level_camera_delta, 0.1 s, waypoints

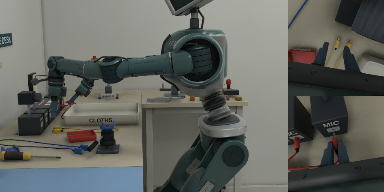R -399 427 2152, -69 72 0, -1 -1 100, 11. L -380 380 1671, -11 99 -1, -13 -1 99, 36. Base. Camera 466, 0 18 98, 100 2 0

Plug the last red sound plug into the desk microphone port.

R495500501500500500489 L499500500 B500500500
